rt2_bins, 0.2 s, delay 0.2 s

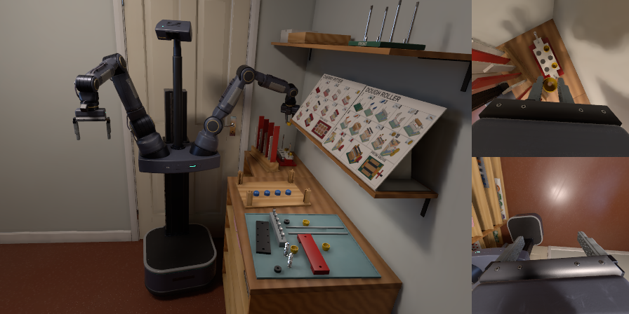R 363 -399 349, 0 0 -100, 0 -100 0, 110. L 13 714 305, -26 22 -94, 65 76 0, 29. Base. Camera 1682 -181 772, -88 29 -37, 29 96 7

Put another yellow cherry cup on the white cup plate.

0 128 128 128 128 128 128 0 112 139 94 128 129 159 208 128 128 128
